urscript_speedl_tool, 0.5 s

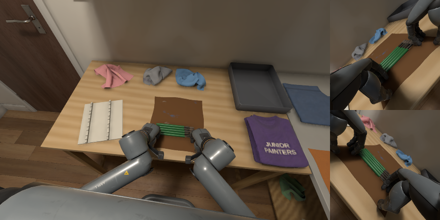R 134 633 254, 1 100 1, -11 -1 99, 28, tips 17 24 123, 25 68 125, 6 69 125, -15 69 121. L -49 633 276, 1 100 0, -30 0 -95, 28, tips 17 -25 123, 26 -69 125, 6 -69 124, -15 -69 121. Base. Head 8 55. Camera 650, 0 82 57, 100 0 0

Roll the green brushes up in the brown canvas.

speedl(in_tool([0.000, 0.000, 0.000, 0.00, 0.00, 0.00]), a=5) # right
rq_move(213) # right
set_thumb([-0.001, 0.012, 0.000]) # right
set_index([-0.002, -0.018, -0.001]) # right
set_middle([0.000, -0.015, 0.000]) # right
set_ring([0.001, -0.018, 0.000]) # right
speedl(in_tool([0.000, 0.000, 0.001, 0.00, 0.00, 0.00]), a=5) # left
rq_move(209) # left
set_thumb([0.000, -0.009, 0.001]) # left
set_index([0.000, 0.012, 0.000]) # left
set_middle([0.000, 0.012, 0.001]) # left
set_ring([0.001, 0.015, 0.000]) # left
set_base([0.000, 0.000, 0.000])
set_head([0.00, 0.00])
